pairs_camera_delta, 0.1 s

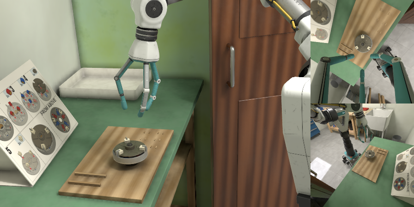R -52 15 1256, -13 94 32, 96 20 -20, 60, tips 0 -36 199, 31 18 199, -31 18 199. Base. Camera 722, -6 -92 -40

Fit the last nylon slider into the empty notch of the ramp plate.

done
